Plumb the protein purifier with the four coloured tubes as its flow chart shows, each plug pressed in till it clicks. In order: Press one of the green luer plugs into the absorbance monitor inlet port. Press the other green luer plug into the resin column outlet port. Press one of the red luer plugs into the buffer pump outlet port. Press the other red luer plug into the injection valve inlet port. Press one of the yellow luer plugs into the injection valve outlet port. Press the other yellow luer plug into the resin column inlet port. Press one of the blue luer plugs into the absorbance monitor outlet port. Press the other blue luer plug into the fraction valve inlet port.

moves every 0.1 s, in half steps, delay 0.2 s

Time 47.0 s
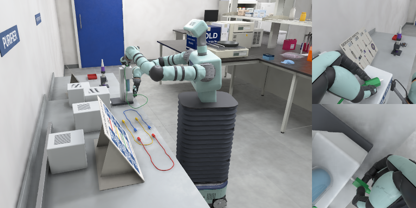C523 R459668695508533406488594532002t515529590i515550592m505538554e512623780 L447608690519576562595501469003t515472604i514451606m505462553e502596597

hold
hold
hold
hold
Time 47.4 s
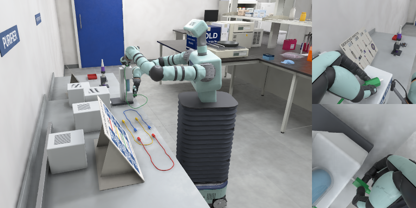C523 R459668695508533406488594532002t515529590i515550592m505538554e512623780 L447608690519576562595502469002t515471604i514451606m505462553e502596597

hold
R498496500
R494496499500502502500
R497498497499514506500
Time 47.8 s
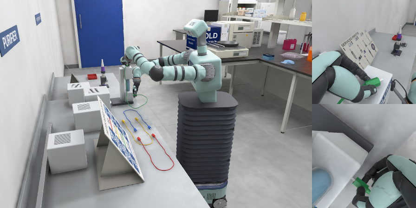C523 R459668695508533406488594532002t515529590i515550592m505538554e512623780 L447608690519576562595502469002t515471604i514451606m505462553e502596597

R501498496498528510500t501505498i501494497
R500498498497534512500t501504499i501495498m500500499
R500498498495536513500
R500498498495536513500
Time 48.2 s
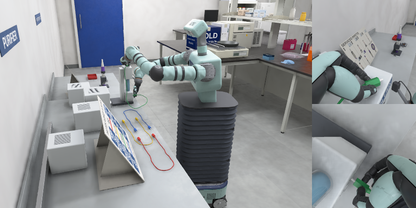C523 R458668695489532406488594533002t514529590i515551592m505538554e515625783 L447608690519576562595502469002t515471604i514451606m505462553e502596597

R500498498495532511500
R500496498497520505500m500500501
hold
Rt502505497
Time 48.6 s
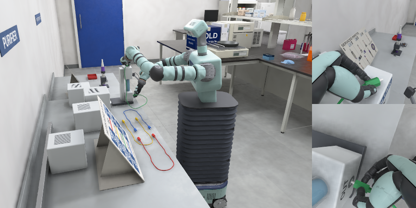C523 R458668695467527410488594532003t514529591i515551592m505538553e518628785 L447608690519576562595502469002t515471604i514451606m505462553e502596597

Rt502506497i501494497
Rt502508496i501492496
Rt502514492i502487492
R497498497t503520487i504481487
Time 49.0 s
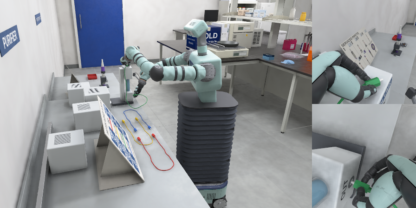C523 R458668695466527410488594532003t514529591i515551592m505538554e519628785 L447608690519576562595502469002t515471604i514451606m505462553e502596597

R495498497t504521486i504479485m500500499
R491494494
R491494494t506521486
R487494493
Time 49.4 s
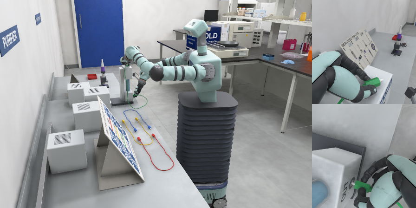C523 R457668694466527410488594532002t512529591i515551592m505538553e518628784 L447608690519576562595502469002t514471604i514451606m505462553e502596597

R485494492i505480486
R485494492
R488494491
hold
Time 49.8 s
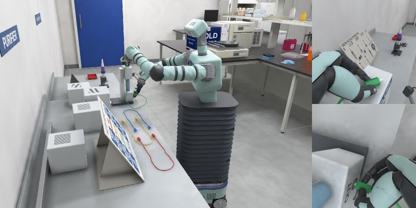C523 R456668694466527410489594533002t512529591i515551592m505538553e517628784 L447608690519576562595502469002t514471604i514451606m505462553e502596597

hold
hold
R495494495
hold
